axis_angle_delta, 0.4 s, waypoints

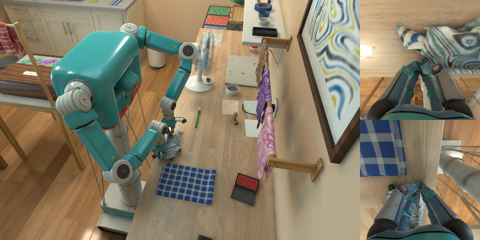R 286 -95 932, 0 1 -100, -71 70 1, 3, tips 0 -8 124, 4 0 127, 0 8 125, -9 0 124. L 289 84 934, 0 0 -100, 72 -69 0, 2, tips 0 9 125, 8 0 127, 0 -7 127, -6 0 125. Base. Camera 582 -909 2011, -16 71 -69, 98 22 -1

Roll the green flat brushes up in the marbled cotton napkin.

right position: 0.9 -0.2 2.1; rotation: -0.14 -0.95 -0.28 0.1; gripper: 0.0; thumb: 0.0 1.4 -0.9; index: -2.3 0.0 -1.5; middle: 0.0 -2.1 -1.4; ring: 2.0 0.0 -1.2
left position: 0.9 0.5 2.2; gripper: 0.0; thumb: 0.0 -1.6 -0.9; index: -2.5 0.0 -1.5; middle: 0.0 2.4 -1.5; ring: 2.1 0.0 -1.5
base: 0.0 0.0 0.0
